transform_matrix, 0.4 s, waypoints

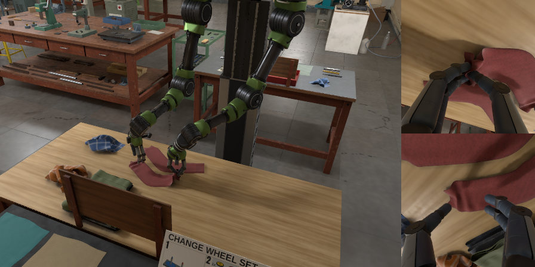R 483 -372 859, 1 2 -100, 56 82 3, 61, tips 0 -40 145, 12 38 147, -12 38 147. L 516 -126 864, -1 3 -100, 35 -94 -3, 0, tips 0 7 146, 12 -4 147, -12 -3 147. Base. Camera 1589 392 1832, -79 -30 -53, -37 93 3
right matrix: -0.825 0.565 0.014 0.483 0.565 0.825 0.022 -0.372 0.001 0.026 -1.000 0.859; gripper: 0.061; thumb: 0.000 -0.040 0.145; index: 0.012 0.038 0.147; middle: -0.012 0.038 0.147
left matrix: 0.937 0.350 -0.012 0.516 0.350 -0.936 0.030 -0.126 -0.001 -0.032 -0.999 0.864; gripper: 0.000; thumb: 0.000 0.007 0.146; index: 0.012 -0.004 0.147; middle: -0.012 -0.003 0.147
base: 0.000 0.000 0.000

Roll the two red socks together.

right matrix: -0.842 0.540 0.012 0.484 0.540 0.841 0.023 -0.370 0.002 0.026 -1.000 0.855; gripper: 0.059; thumb: 0.000 -0.039 0.145; index: 0.012 0.037 0.147; middle: -0.012 0.037 0.147
left thumb: 0.000 -0.023 0.127; index: 0.012 0.019 0.134; middle: -0.012 0.022 0.133
